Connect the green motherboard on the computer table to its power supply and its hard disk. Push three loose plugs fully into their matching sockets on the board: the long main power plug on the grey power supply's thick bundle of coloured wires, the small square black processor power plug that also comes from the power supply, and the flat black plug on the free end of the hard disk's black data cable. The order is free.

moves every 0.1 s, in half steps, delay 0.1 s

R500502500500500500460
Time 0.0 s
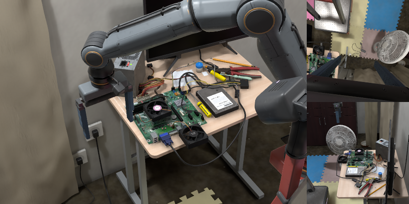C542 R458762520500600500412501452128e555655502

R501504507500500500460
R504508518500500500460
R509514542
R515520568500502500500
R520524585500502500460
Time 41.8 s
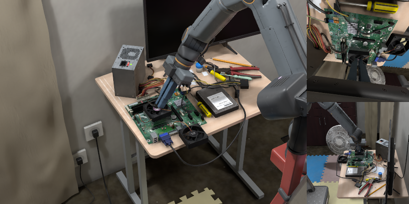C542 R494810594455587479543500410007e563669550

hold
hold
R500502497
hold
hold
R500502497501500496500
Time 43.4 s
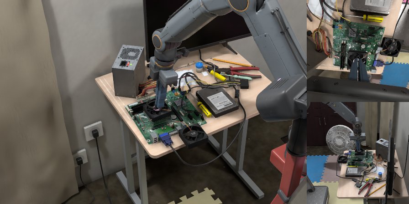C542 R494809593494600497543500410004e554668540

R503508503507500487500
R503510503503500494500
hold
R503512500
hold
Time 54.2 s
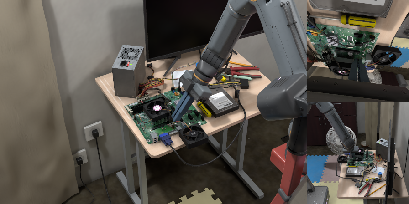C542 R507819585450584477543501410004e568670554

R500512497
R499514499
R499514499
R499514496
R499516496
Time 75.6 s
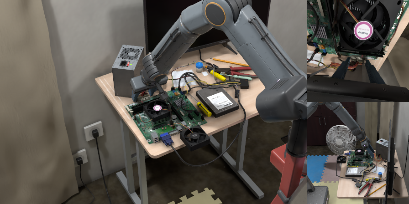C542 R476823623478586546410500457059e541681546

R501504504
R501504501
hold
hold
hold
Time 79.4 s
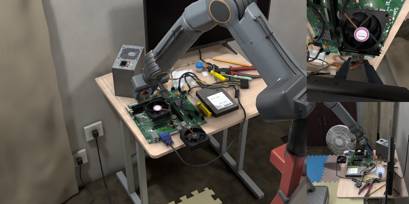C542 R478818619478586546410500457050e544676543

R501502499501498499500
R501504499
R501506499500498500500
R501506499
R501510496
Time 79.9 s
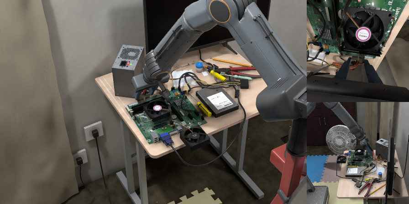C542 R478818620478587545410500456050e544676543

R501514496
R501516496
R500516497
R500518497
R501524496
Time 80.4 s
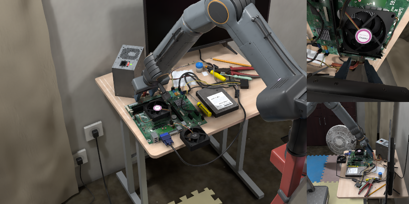C542 R478820620479586546410502455050e542678544

R501526496
hold
R503526497
hold
hold
R503524497497500500500
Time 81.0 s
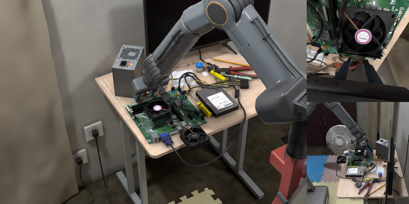C542 R478821620478586547410501455050e542678545

R501522496
R501516496
R501510496
R501504496
R501500496
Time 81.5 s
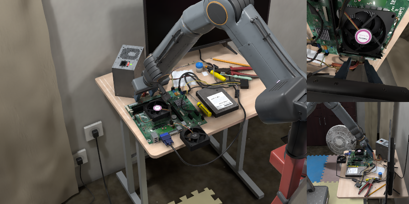C542 R478821620478586546411501455050e543678544

hold
hold
hold
R499500493499498501510
R500500492499498501508
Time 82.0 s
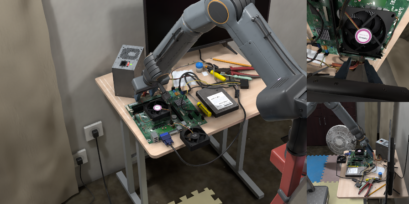C542 R478821620479586546410501456050e542678544

hold
R501500493
hold
hold
hold
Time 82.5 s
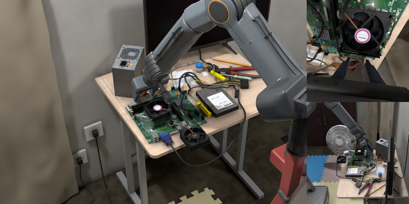C542 R478820619478586545411501455058e543677544

hold
hold
hold
hold
hold
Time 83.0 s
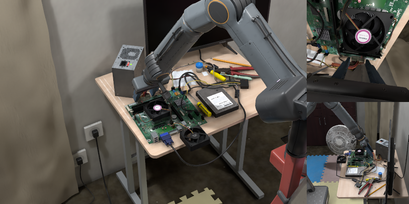C542 R478820620478587545411500455058e543677544

hold
hold
hold
hold
R500504494
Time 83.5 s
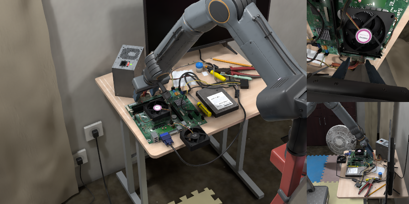C542 R478820620478587545411500455058e543677544

hold
hold
hold
R504498496
R506492491
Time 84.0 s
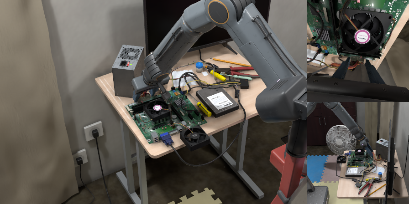C542 R478820619478586545411500455058e543677544

R507480484
R510472476
R517464474497502497500
R528462477491502494500
R541460481486502492500
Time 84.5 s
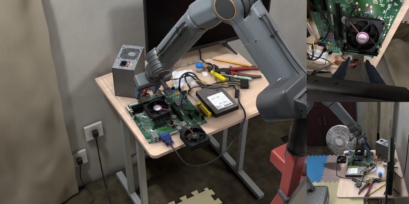C542 R481812616479588544410501456058e549670539

R548462486483502492460
R555470490479500490460
R566480492477500489460
R578492495474500489500
R583502498474500489500
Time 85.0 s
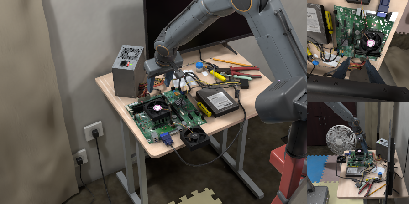C542 R497803613488595527410501456052e560663539

R583512498477500489460
R579516497480500489500
R572522498482500490500
R561526498484500490500
R552530498489500492500
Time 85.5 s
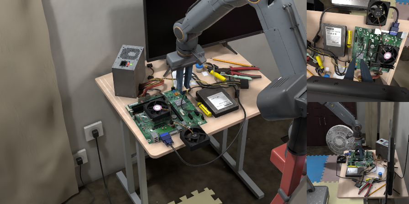C542 R518806614495600509410499456018e565664544

R545530500493500493500
R533524498496500496500
R518516498497500497500
R510508499
hold
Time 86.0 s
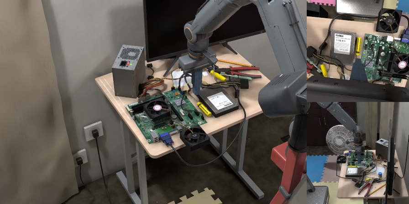C542 R529813615500600501410500456000e566667549

hold
hold
hold
hold
R500504503
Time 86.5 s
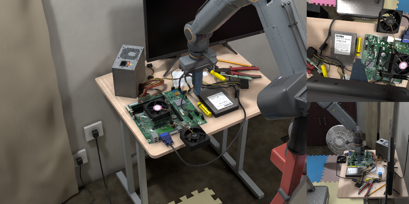C542 R529813615500600501410501456000e566667550

R501504504
R501502504
hold
hold
hold
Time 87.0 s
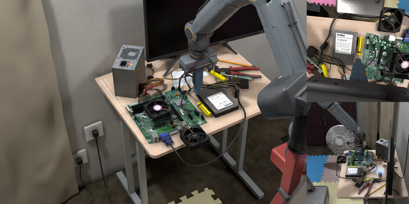C542 R529814616500600501410500456000e566668551

R499506496
R497512497
R497524497
R499534499
R499538501
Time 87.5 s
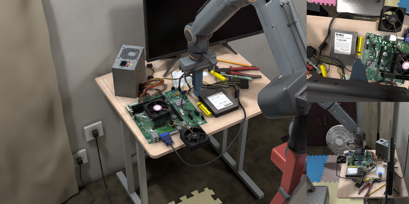C542 R529816616500600501410501456000e565669552

R501534501
R504520493
R508508483
R511500474
R511500469
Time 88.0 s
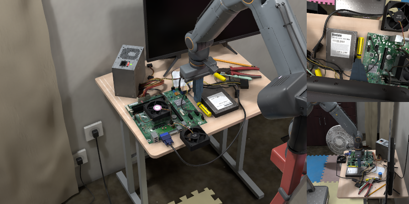C542 R530823615500600501410500456000e564671554

R511500469
R510498473
R504486484
R500476497
R499476504
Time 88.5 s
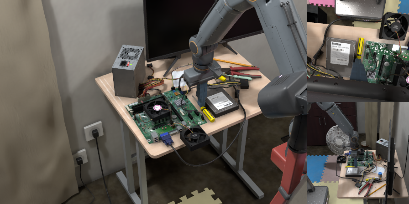C542 R533821608500600501410501456000e566667549

R499482504
R500490503
R500498503
hold
hold
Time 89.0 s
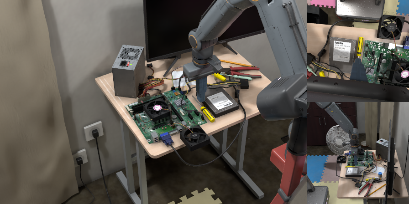C542 R532817609500600501410501456000e567666549

hold
hold
R496498493
R496496490
hold
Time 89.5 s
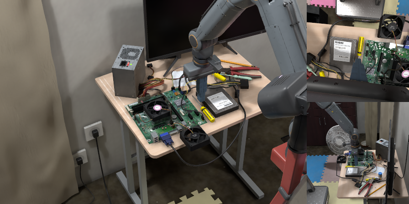C542 R532817609500600501410500456000e567666548

hold
hold
hold
R499494493
R498482484
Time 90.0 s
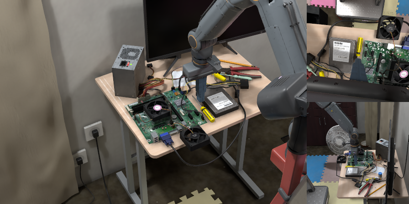C542 R532816608500600501410501456000e567665548

R497468469
R497458452499500499500
R495464431497498497500
R494478415496498499500
R495492402494496497500
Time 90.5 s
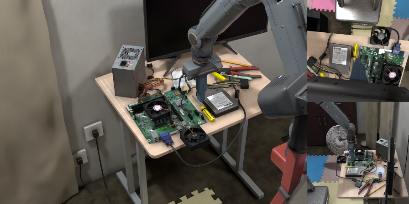C542 R531808596501600499410501456000e571657535

R498502397494496497500
R498506397493496496500
R498508400493496496500
R501516408493498499500
R504522422494498500500
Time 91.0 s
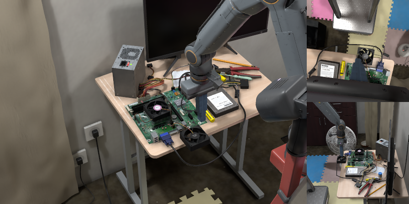C542 R530807570504600496412502452000e571654526

R505532435
R504536448497500500500
R503530460
R500520475
R498510487
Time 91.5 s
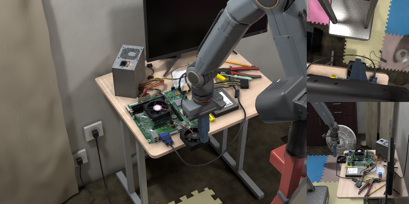C542 R532815553505600493412501452000e567654523

hold
hold
hold
hold
hold
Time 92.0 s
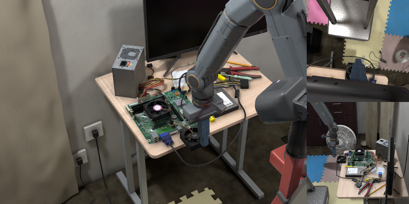C542 R532816552505600493412501452000e567654524

R501502501
R501504501
hold
hold
hold
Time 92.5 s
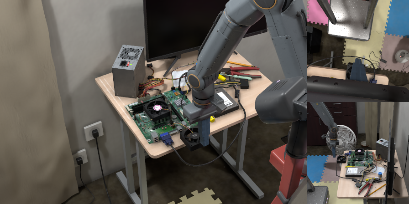C542 R532816552504600493412500452000e567654524

R499506499
R499512499
R497522500
R497530500
R496526504
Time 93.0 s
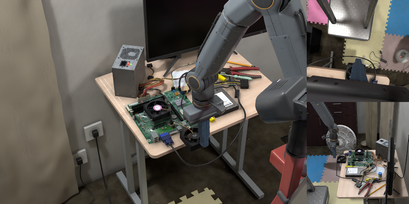C542 R532819552505600493412501452000e564656527

R494516509
R494508511
R494504511
R494504511
R493502510
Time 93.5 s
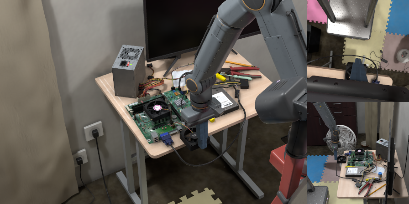C542 R530822555505600493412500452000e561659530

R494502506
hold
R499502499
hold
hold
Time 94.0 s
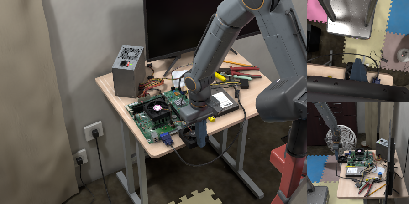C542 R530822557505600493412500452000e561659530

hold
hold
R500500497
hold
R499502499
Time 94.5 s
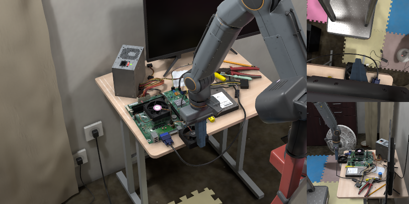C542 R530822556505600493412501452000e561659530

hold
hold
R501496496
R501490493
R501478493
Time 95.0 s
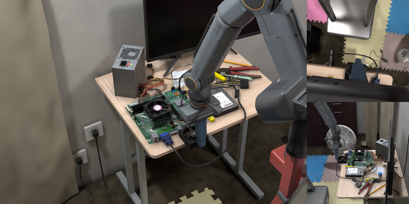C542 R530821556504600493412500452000e562658529

R503468497
R503456506500502500500
R500452514500506500500
R500462528500514500500
R500476542499522499500
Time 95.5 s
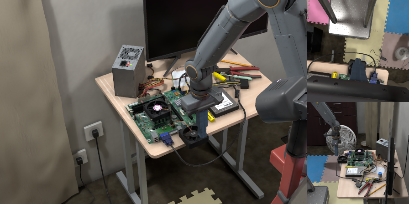C542 R530810558504600493411500455000e569654524

R499486552499530499500
R499492558497534500500
R499494555497534500500
R496492555500534500500
R496492552500536500500
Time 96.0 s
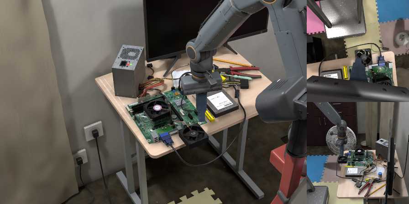C542 R530806575501599489401500486000e571655531

R496492552500536500500
R495490551500534500500
R496490552500534500500
R498492551499534499500
R495492554500534500500
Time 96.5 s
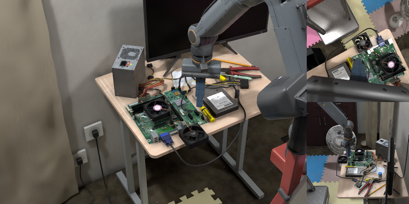C542 R530804589498599488401500517000e572657536

R496492555500536500500
R498492557500536500500
R499494558500534500500
R498498557499534501500
R496500558499534501500
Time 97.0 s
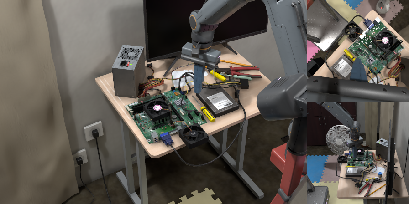C542 R529802607493599488414500552000e572662545

R495506559497534503500
R496510561497534503500
R493516561496534504500
R492522562496534507500
R492526562496534507500
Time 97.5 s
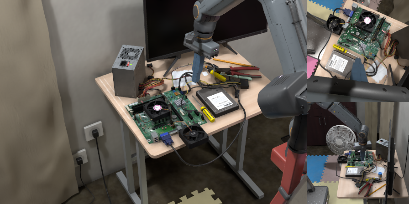C542 R527805625485598487436501577000e572670557

R492524559497532506500
R490522555497528506500
R495516540497522506500
R497512523500514503500
R496504507501506501500
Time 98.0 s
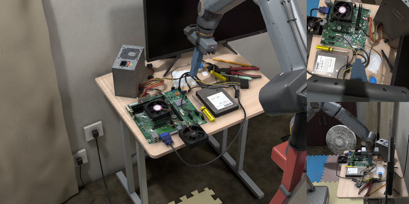C542 R526811639478597487456502590000e572678565

hold
hold
hold
hold
hold
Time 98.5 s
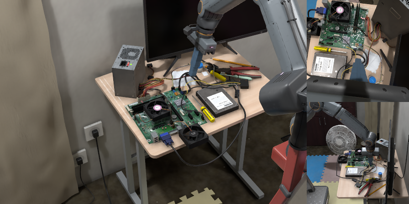C542 R525810638477597488456501590000e572677565

R501504501
R501506504
hold
hold
hold
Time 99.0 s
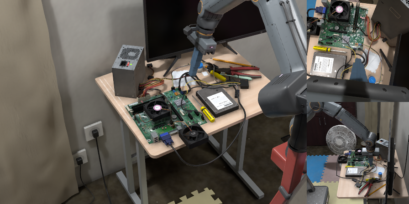C542 R526811639477597488456501590000e572678566

hold
R499504493
R496510493
R493520493
R493528493500500503500
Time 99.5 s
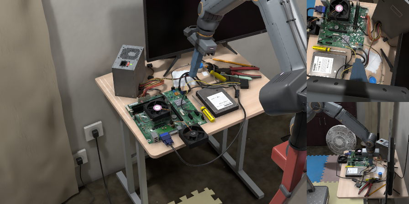C542 R525814639477597488456501590000e571679566

R494532492497500506500
R497532492496502507500
R501528493496502513500
R506522489493500518500
R507516484489498523500
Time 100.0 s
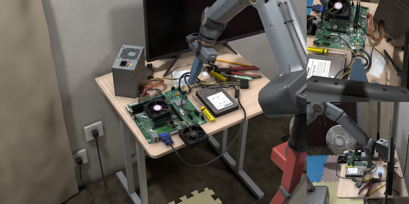C542 R525821636468593484456501590000e573683571

R507514484486498526500
R506510486486498528500
R503506486487496530500
R501504487489496526500
R500500489490498518522
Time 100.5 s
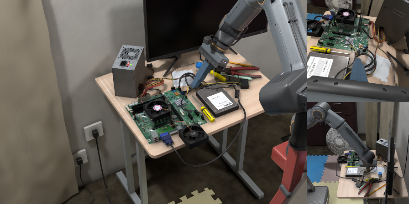C542 R527823634446579471454501589000e580690578

R497498489494498511500
R497498492
hold
hold
hold
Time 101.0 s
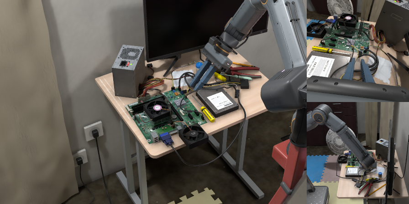C542 R527823633443576469453501588022e582690579

hold
hold
hold
hold
hold
